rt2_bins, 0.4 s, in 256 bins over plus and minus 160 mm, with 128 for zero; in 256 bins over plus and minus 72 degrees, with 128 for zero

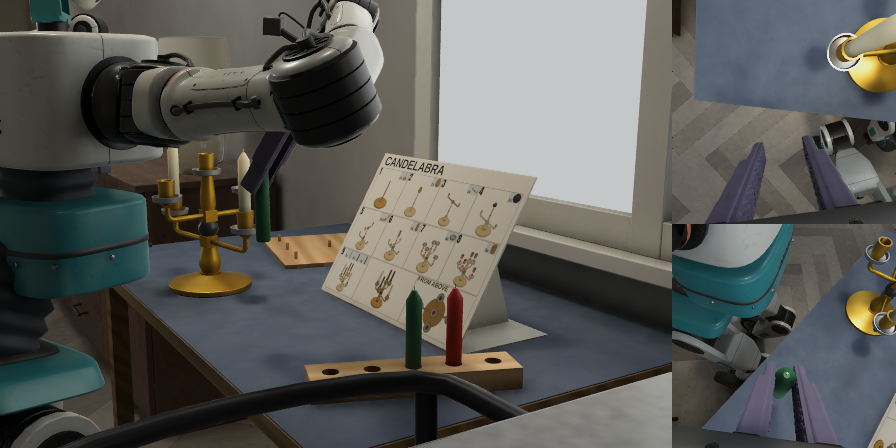R 206 -253 251, -9 54 -83, 99 16 0, 19. L 347 302 218, 0 0 -100, -15 -99 0, 44. Base. Camera -581 -980 401, 78 59 -19, 60 -80 0

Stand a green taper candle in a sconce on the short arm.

0 152 195 155 128 128 122 255 128 128 128 128 128 128 167 128 128 128
